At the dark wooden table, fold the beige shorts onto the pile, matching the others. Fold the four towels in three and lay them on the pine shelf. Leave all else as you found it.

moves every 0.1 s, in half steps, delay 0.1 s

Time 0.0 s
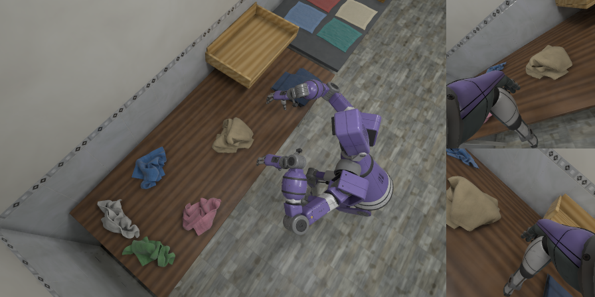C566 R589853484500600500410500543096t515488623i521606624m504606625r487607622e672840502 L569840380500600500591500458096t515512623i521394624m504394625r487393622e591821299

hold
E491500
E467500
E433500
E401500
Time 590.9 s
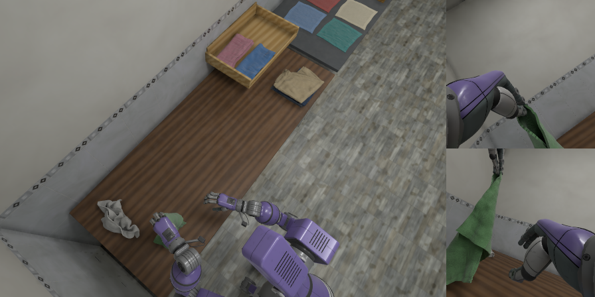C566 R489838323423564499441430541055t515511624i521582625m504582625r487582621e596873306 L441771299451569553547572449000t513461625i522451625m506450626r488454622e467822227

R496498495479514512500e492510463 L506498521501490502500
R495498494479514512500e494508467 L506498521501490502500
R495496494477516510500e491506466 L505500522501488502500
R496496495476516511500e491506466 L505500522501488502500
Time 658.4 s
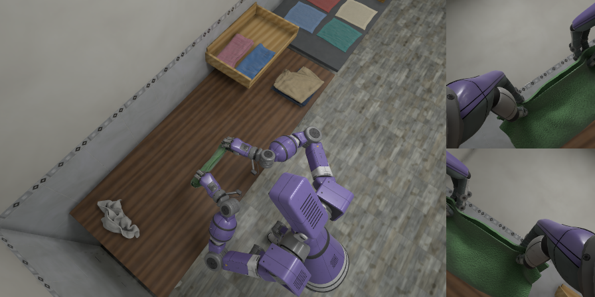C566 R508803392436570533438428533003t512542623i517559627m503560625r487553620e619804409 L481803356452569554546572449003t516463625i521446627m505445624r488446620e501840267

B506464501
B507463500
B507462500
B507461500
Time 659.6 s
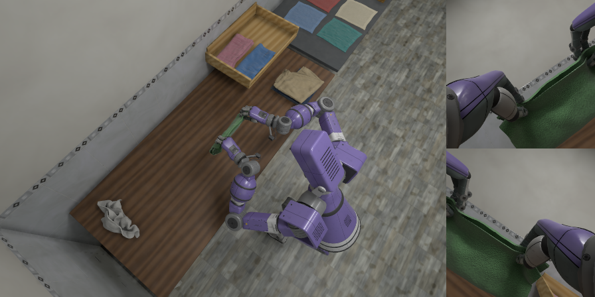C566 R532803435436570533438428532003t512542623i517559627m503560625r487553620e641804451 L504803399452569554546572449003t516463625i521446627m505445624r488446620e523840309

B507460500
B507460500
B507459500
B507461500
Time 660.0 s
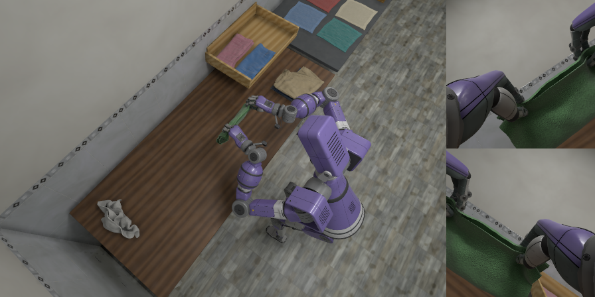C566 R542803454436570533438428532003t512542623i517559627m503560625r487553620e652804471 L514803418452569554546572449003t516463625i521446627m505445624r488446620e534840329

B507460500
B506461500
B506461501
B507461501
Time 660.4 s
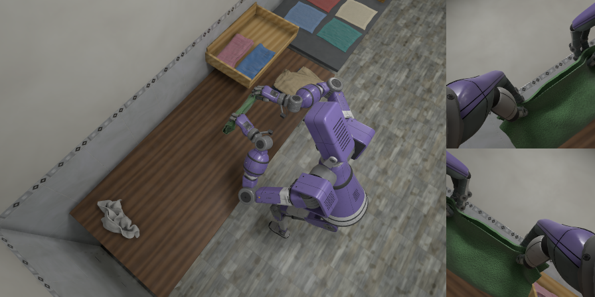C566 R550803469436570533438428532003t512542623i517559627m503560625r487553620e660804487 L522803433452569554546572449003t516463625i521446627m505445624r488446620e543840345

B507463500
B506463500
B506464500
B506464500
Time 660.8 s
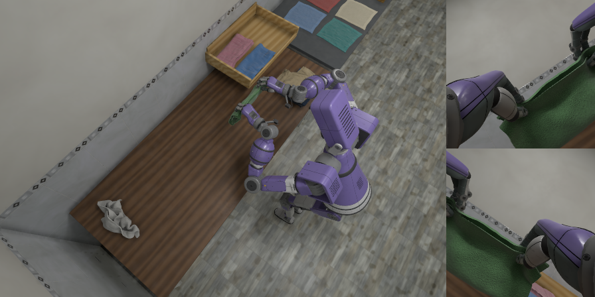C566 R558803484436570533438428532003t512542623i517559627m503560625r487553620e668804501 L530803448452569554546572449003t516463625i521446627m505445624r488446620e550840359

B506464500
B506466500
B506468500
B506468500
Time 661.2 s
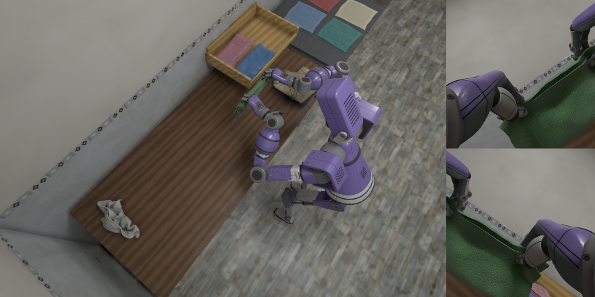C566 R565803498436570533438428532003t512542623i517559627m503560625r487553620e675804515 L538803462452569554546572449003t516463625i521446627m505445624r488446620e558840373

B505469501
B505470501
B505471500
B505472500
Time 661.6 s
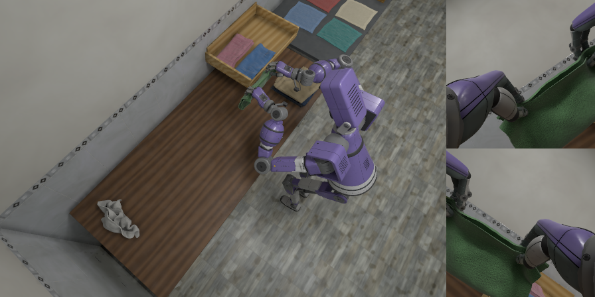C566 R571803508436570532438428532003t512542623i517559627m503560625r487553620e680804524 L543803472451569554546572449003t516463625i521446627m505445624r488446620e563840382

B505473500
B504475500
B504477500
B504478500
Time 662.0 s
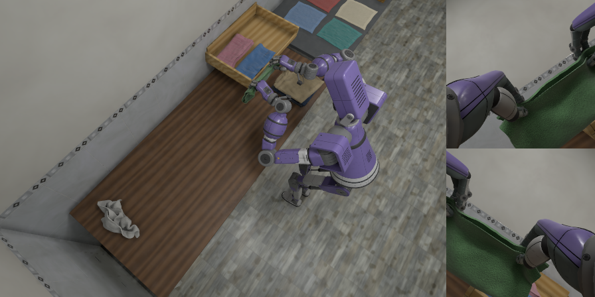C566 R577803520436570532438428532003t512542623i517559627m503560625r487553620e687804537 L550803484452569554546572449003t516463625i521446627m505445624r488446620e570840395

B503479500
B503480500
B503482500
B503484500
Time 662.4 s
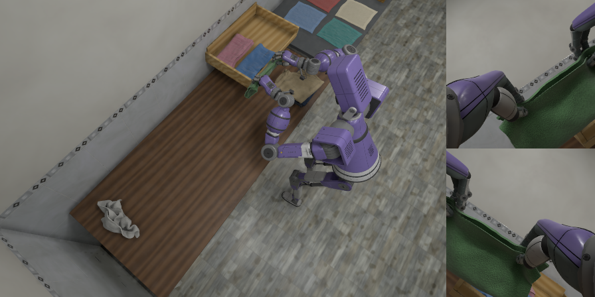C566 R582803528436570533438428532003t512542623i517559627m503560625r487553620e691804545 L554803492451569554546572449003t516463625i521446627m505445624r488446620e574840403

B503485500
B503486500
B502487500
B501489500
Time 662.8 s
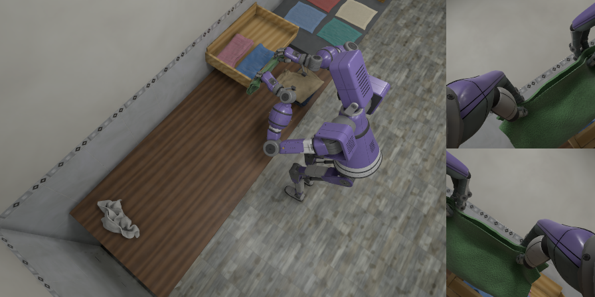C566 R584803534436570533438428532003t512542623i517559627m503560625r487553620e694804549 L557803498452569554546572449003t516463625i521446627m505445624r488446620e576840407

B501491500
B501493500
B501495500
B501496500
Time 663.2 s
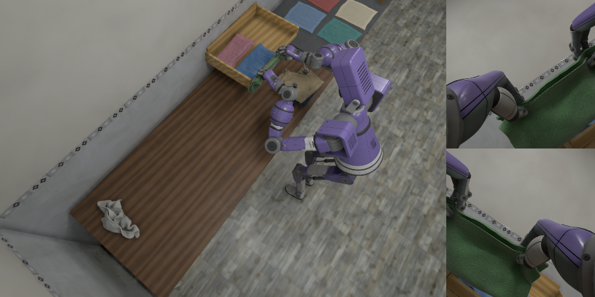C566 R586803537436570533438428532003t512542623i517559627m503560625r487553620e696804553 L559803501451569554546572449003t516463625i521446627m505445624r488446620e578840411

hold
hold
hold
R500500500500500500500 L500500500500500500500
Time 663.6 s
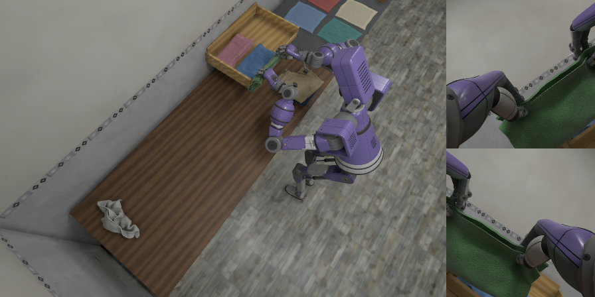C566 R587803538436570533438428532003t512542623i517559627m503560625r487553620e696804554 L559803502452569554546572449003t516463625i521446627m505445624r488446620e579840412

hold
hold
B501499500
B504495500
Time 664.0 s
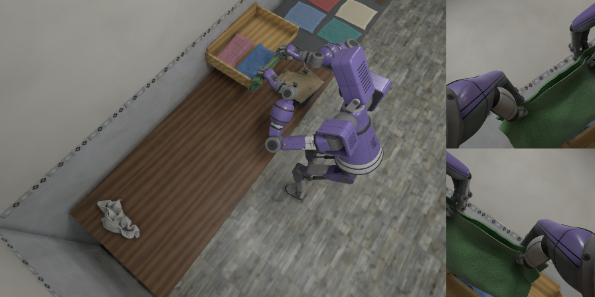C566 R587803538436570532438428532003t512542623i517559627m503560625r487553620e696804554 L559803502452569554547572449003t516463625i521446627m505445624r488446620e579840412

B509489500
B515482499
B520476499
B523471499
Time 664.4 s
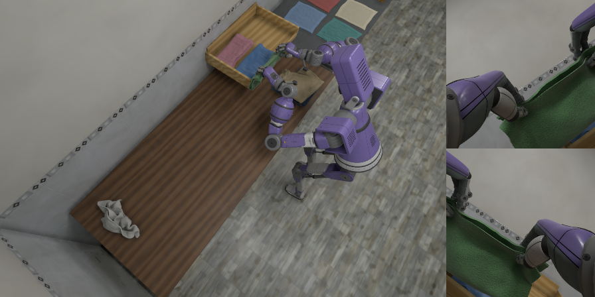C566 R587803545436570533438428532003t512542623i517559627m503560625r487553620e696804563 L559803510452569554546572449003t516463625i521446627m505445624r488446620e578840421

B526468499
B527468498
B526468498
B524470499
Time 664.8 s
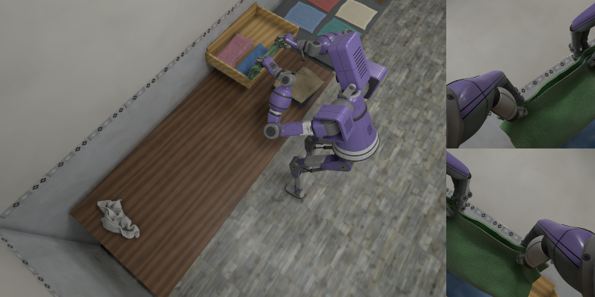C566 R587803562436570533438428533003t512542623i517559627m503560625r487553620e696804577 L559803526452569554546572449003t516463625i521446627m505445624r488446620e578840436

B521474499
B516480499
B511486500
B506494500
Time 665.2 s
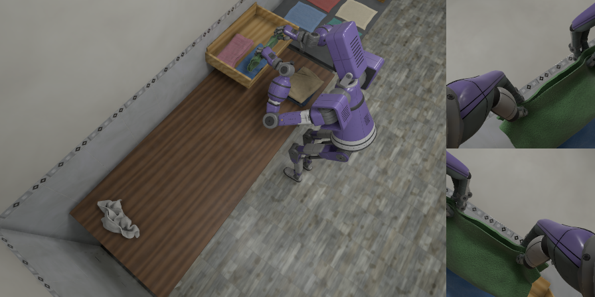C566 R587803579436570533439428533003t512542623i517559626m503560625r487553620e696804594 L559803543452569554546572448003t516463625i521446627m505445624r488446620e578840453

hold
R499498496
hold
hold
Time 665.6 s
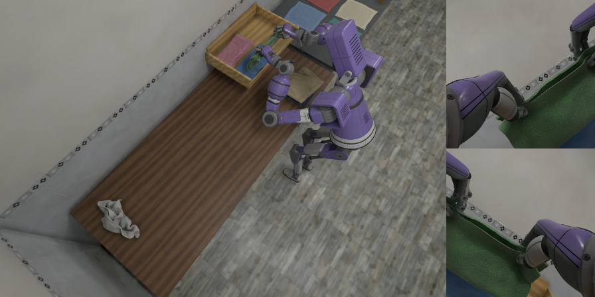C566 R586803579436570533439428533003t512542623i517559626m503560625r487553620e696804594 L559803544452569554546572449003t516463625i521446627m505445624r488446620e578840453

hold
L499500498
hold
hold
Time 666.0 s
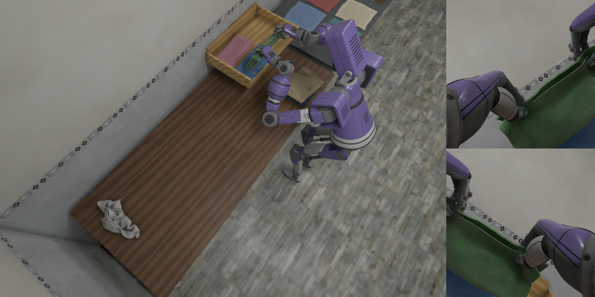C566 R587803579436570533439428533003t512542623i517559626m503560625r487553620e696804594 L559803544452569554546572449003t516463625i521446627m505445624r488446620e578840453

hold
R500500500 L500500500
hold
hold
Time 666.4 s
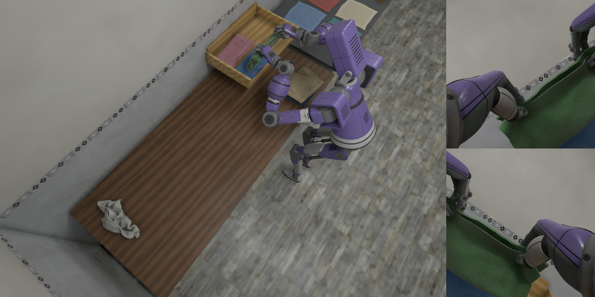C566 R586803579436570533439428533003t512542623i517559626m503560625r487553620e696804594 L559803544452569554546572449003t516463625i521446627m505445624r488446620e578840453

hold
hold
R478502515501500502500 L478502515501498502500
R457504529502498503500 L455504528501494502500
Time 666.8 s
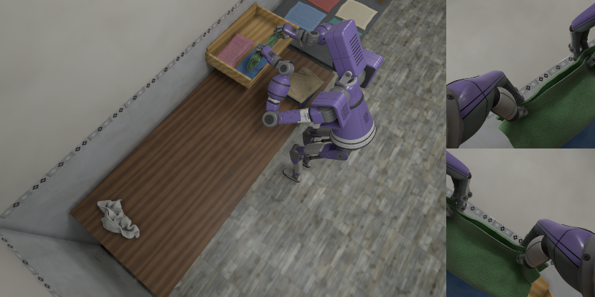C566 R586803579436570533439428533003t512542623i517559626m503560625r487553620e696804594 L559803544452569554546572449003t516463625i521446627m505445624r488446620e578840453

R446506535 L445506533501492502500
R447504537502498503500 L446504535502492503500
R450504534e471502495 L448504534504494505500
R450504534501498504500e469500494 L449504532502494503500
